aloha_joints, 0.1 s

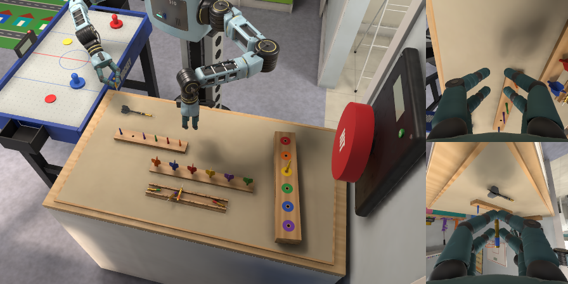R joints 52 60 -64 122 -93 40 69, 453 -51 122, 27 77 -58, -94 34 0, 0, tips 19 -6 131, 19 8 130, -19 10 132, -19 -10 131. L joints 84 74 -82 108 89 -92 -116, 442 342 113, 0 -1 -100, 87 49 -1, 22, tips 19 19 131, 19 -19 131, -19 -20 131, -19 20 131. Torso joints 644. Base. Camera 1089 874 1142, -49 -33 -81, -55 83 0
[1.461, 1.286, -1.437, 1.887, 1.558, -1.605, -2.025, 0.20, 0.019, 0.019, 0.131, 0.019, -0.019, 0.131, -0.019, -0.020, 0.131, -0.019, 0.020, 0.131, 0.905, 1.051, -1.110, 2.132, -1.617, 0.705, 1.212, 0.00, 0.019, -0.006, 0.131, 0.019, 0.008, 0.130, -0.019, 0.010, 0.132, -0.019, -0.010, 0.131, 0.644, 0.000, 0.000, 0.000]

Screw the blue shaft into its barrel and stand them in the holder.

[1.469, 1.028, -1.453, 1.748, 1.544, -1.601, -1.873, 0.20, 0.019, 0.019, 0.131, 0.019, -0.019, 0.131, -0.019, -0.020, 0.131, -0.019, 0.020, 0.131, 0.904, 1.053, -1.109, 2.133, -1.615, 0.704, 1.210, 0.00, 0.019, -0.003, 0.130, 0.019, 0.004, 0.129, -0.019, 0.004, 0.129, -0.019, -0.004, 0.129, 0.644, 0.000, 0.000, 0.000]
